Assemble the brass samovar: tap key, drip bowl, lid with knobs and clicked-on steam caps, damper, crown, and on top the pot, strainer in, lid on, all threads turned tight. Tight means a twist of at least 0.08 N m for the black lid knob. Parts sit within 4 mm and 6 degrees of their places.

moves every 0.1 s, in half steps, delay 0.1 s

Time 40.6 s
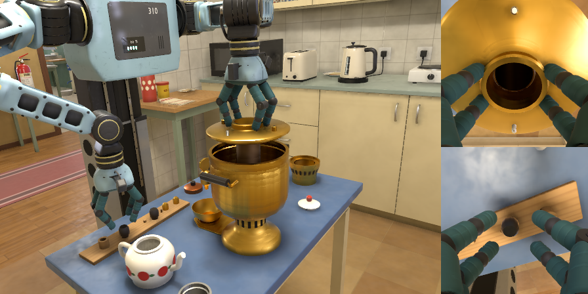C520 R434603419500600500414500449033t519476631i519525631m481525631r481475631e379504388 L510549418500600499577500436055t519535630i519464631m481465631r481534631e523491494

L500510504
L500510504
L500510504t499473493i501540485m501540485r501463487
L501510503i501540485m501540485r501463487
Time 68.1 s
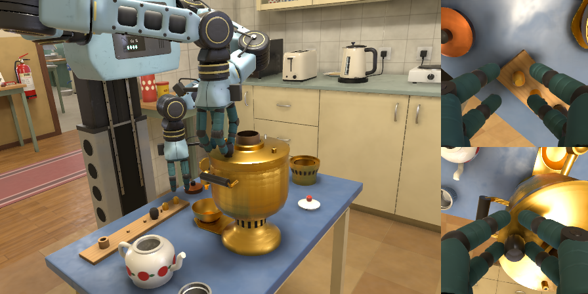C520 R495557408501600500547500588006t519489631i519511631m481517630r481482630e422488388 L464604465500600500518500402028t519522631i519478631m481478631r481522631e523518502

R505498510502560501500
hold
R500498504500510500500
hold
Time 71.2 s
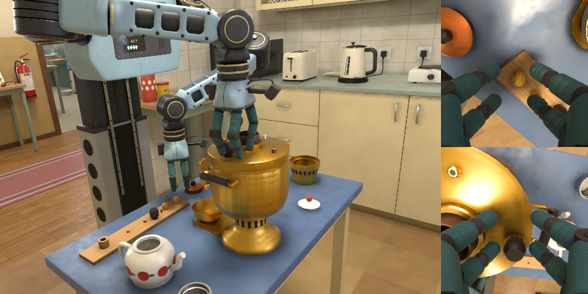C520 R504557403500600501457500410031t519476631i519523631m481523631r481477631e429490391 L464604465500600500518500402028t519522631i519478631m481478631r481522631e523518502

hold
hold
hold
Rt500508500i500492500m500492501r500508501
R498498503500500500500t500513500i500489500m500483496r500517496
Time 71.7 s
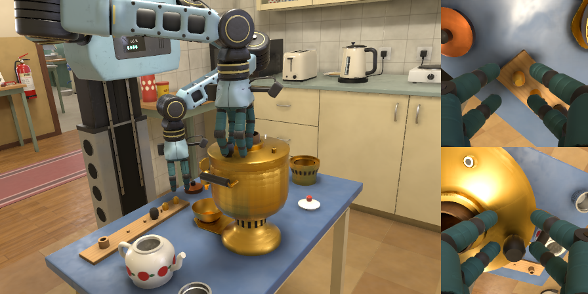C520 R504557404500600500469500405031t519476631i519523631m481523631r481477631e429490391 L464604465500600500518500402028t519522631i519478631m481478631r481522631e523518502

Ri500489500m500482494r500518494
Rm500482493r500518493
R499498502m500482493r500518493
hold
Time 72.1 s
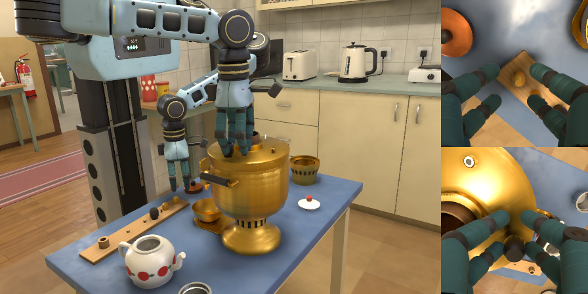C520 R504557404500600500469500405008t519488631i519513632m481518631r481482631e429490391 L464604465500600500518500402028t519522631i519478631m481478631r481522631e523518502

hold
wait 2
R497498498500530500500
R493498493500562500500
R489498488502596501500
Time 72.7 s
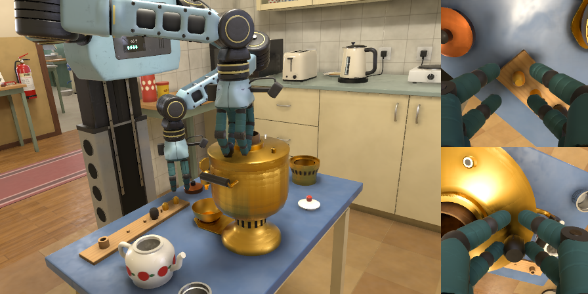C520 R504557404500600500465500406006t519489631i519511631m481517631r481482631e429490391 L464604465500600500518500402028t519522631i519478631m481478631r481522631e523518502

R485498486502616501500
R481498488499626502500e489494495
R479498492499630502500e487492494
R479498496499632502500e487494494
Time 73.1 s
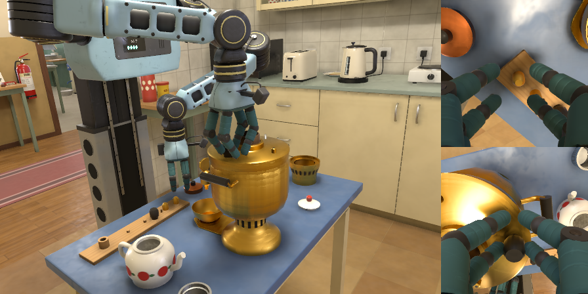C520 R502558401500600501416501445006t519489631i519511631m481517631r481482631e427490390 L464604465500600500518500402028t519522631i519478631m481478631r481522631e523518502

R477498499500632500500e481492493
R478498505500632500500e487496494
R479498508499632502500
R480498513501632503500
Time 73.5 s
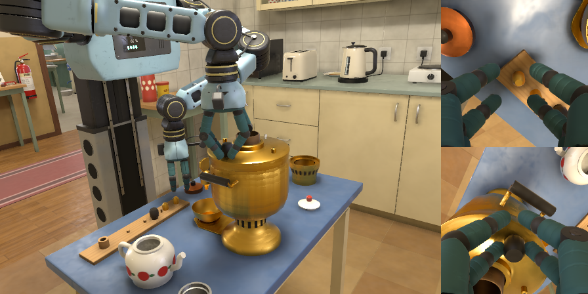C520 R498558401501600500402501520006t519489631i519511631m481517631r481482631e423489388 L463604465500600500518500402028t519522631i519478631m481478631r481522631e523518502

R482498517501632503500
R485498519502632501500
R489498521500632500500
R492498523500632500500e502492501
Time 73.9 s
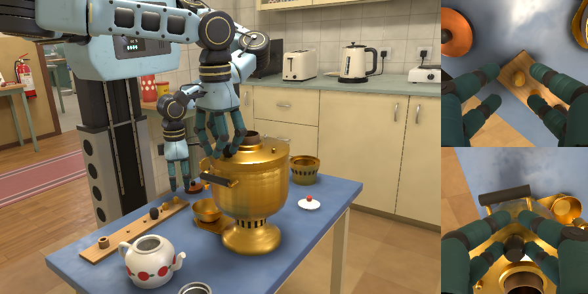C520 R495558403500600500445500584006t519489631i519511631m481517631r481482631e421489388 L464604465500600500518500402028t519522631i519478631m481478631r481522631e523518502

R498498525499632502500
R501498524502632501500
R507498523502630501500
R509498520500614500500
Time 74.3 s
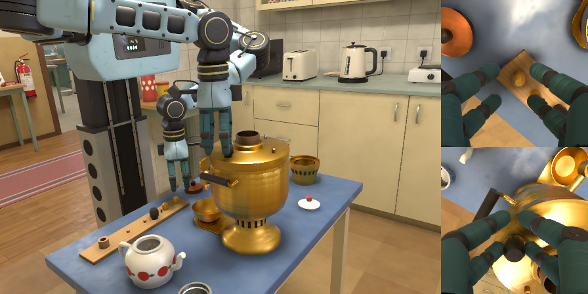C520 R494558406500600500521500598006t519489631i519511631m481517631r481482631e422488388 L463604465500600500518500402028t519522631i519478631m481478631r481522631e523518502

R509498515500594500500
R505498510500560500500
hold
hold
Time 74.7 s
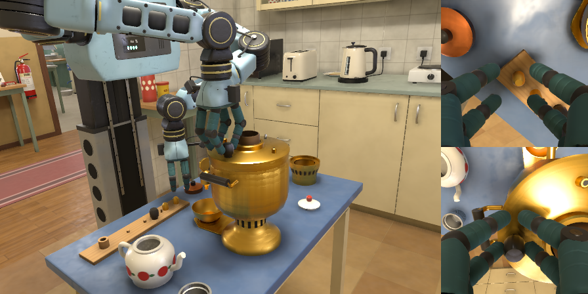C520 R496558409500600500572500570006t519489631i519511631m481517631r481482631e424488389 L464604465500600500518500402028t519522631i519478631m481478631r481522631e523518502

hold
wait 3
Rm500491497r500509497
R499498502500496500500m500501500r500501500
R497498498500470500500t500498500i500502500m500502500r500498500
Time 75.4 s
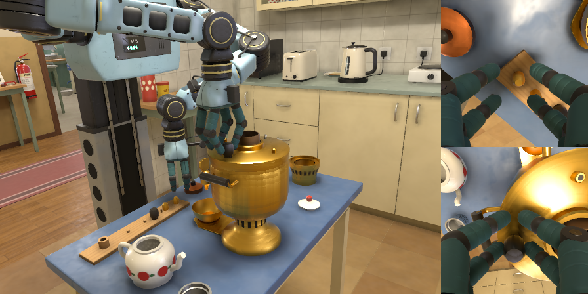C520 R496558409500600500574500567006t519489631i519511631m481518631r481482631e424488389 L464604465500600500518500402028t519522631i519478631m481478631r481522631e523518502

R493500493500440500500t500495500i500505500m500504500r500496500
R490500489500406500500t500487500i500513500m500510500r500490500
R491500485500386500500t500489500m500509500r500490500
R493500481500374500500m500503500r500496500e492498497
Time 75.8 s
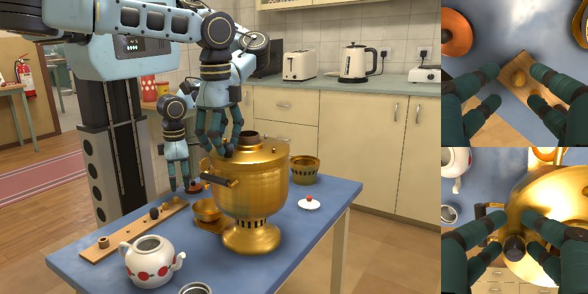C520 R495558408500600500551500586016t519483631i519516632m481522631r481477631e422488388 L463604465500600500518500402028t519522631i519478631m481478631r481522631e523518502

R497500479501370498500m500498500r500503500
R501498479499368497500
R507498481498368499500
R511498483498368499500
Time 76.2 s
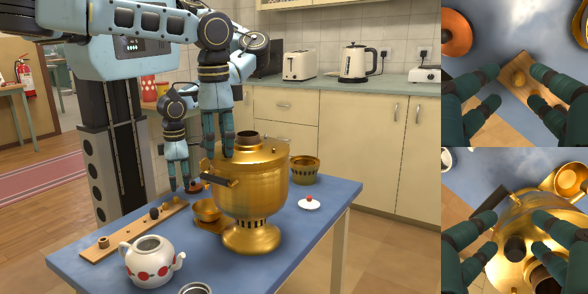C520 R494558404500600501478499598032t519476631i519524632m481525631r481475631e421488388 L464604465500600500518500402028t519522631i519478631m481478631r481522631e523518502

R515498488500368500500m500499500
R518498490500368500500i500499500
R520498494499368497500e519498507
R520498498499368497500
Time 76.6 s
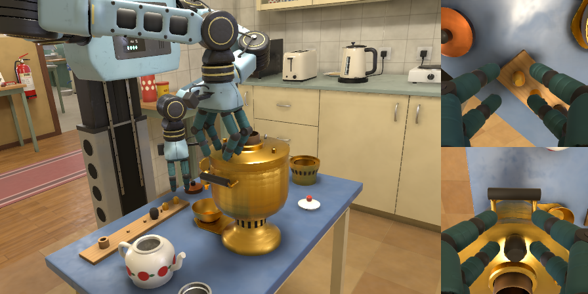C520 R497558401499600501415499553032t519476631i519524632m481524631r481476631e423490388 L464604465500600500518500402028t519522631i519478631m481478631r481522631e523518502

R521498501499368497500
R520498506498368499500
R520498510498368499500
R517498514498368499500
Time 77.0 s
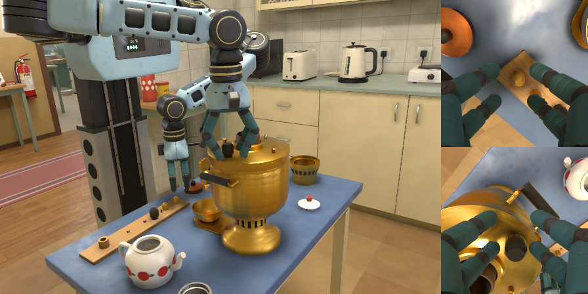C520 R500558401500600501403500477031t519476631i519523632m481524631r481476631e426490390 L463604465500600500518500402028t519522631i519478631m481478631r481522631e523518502

R514498516501370498500
R509498515501384498500
R507498514501406498500
R504500512500440500500
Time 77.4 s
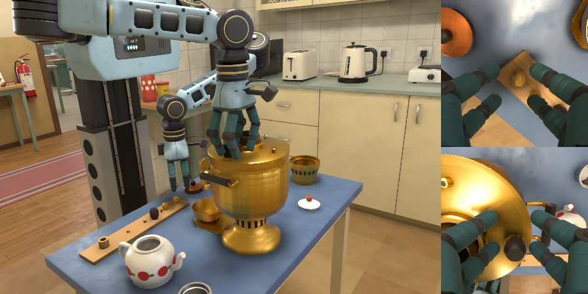C520 R503557403500600501445500416031t519476631i519523631m481524631r481476631e429490391 L464604465500600500518500402028t519522631i519478631m481478631r481522631e523518502

hold
hold
R499498502
hold
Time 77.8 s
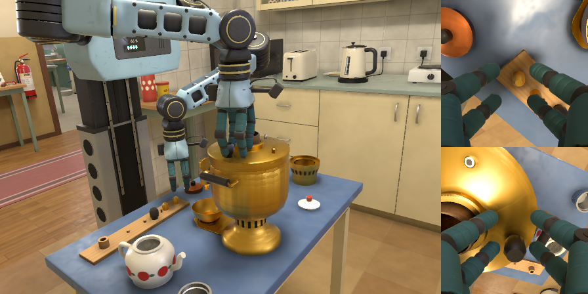C520 R504558404500600500469500405031t519477631i519523631m481524631r481476631e429491391 L464604465500600500518500402028t519522631i519478631m481478631r481522631e523518502

hold
Rt500513500i500489500m500490501r500511500
Rm500482494r500519494
Ri500489500m500482494r500518494
Rm500482493r500518493
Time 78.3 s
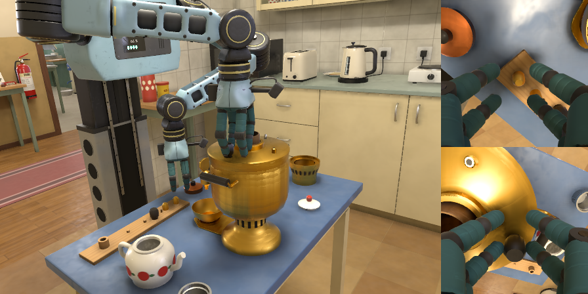C520 R504557404500600501469500405015t519485632i519517632m481518631r481482631e429491391 L464604465500600500518500402028t519522631i519478631m481478631r481522631e523518502

Rm500482493r500518493
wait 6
R498496503
hold
hold
hold
R495498497498532499500
